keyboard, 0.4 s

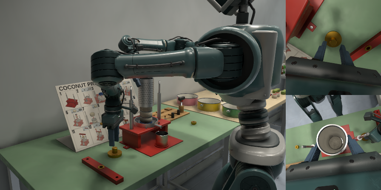R 8 212 1106, 41 81 -41, -71 0 -71, 70. L -118 422 949, 0 100 0, -27 0 -96, 38. Base. Camera 485, 0 24 97, 100 0 0

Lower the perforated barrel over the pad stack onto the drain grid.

R> f49 x8
